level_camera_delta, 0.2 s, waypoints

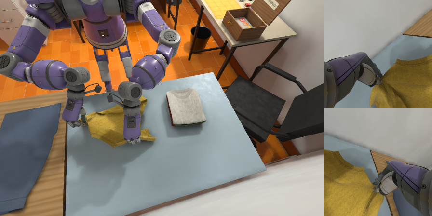R -334 645 265, -3 100 -9, -35 -10 -93, 0, tips 15 36 125, 22 49 125, 3 48 126, -13 47 122. L -107 647 198, 0 100 -9, -8 9 99, 0, tips 14 -37 125, 21 -51 126, 4 -49 127, -13 -47 122. Base. Camera 758, 3 88 48, 100 -4 0

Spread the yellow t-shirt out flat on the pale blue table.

R501476505497493501500t502514495i498492497m501496498r500500500 L505476512497501500500t502487496i499508497m500505497r500500500 B500500500
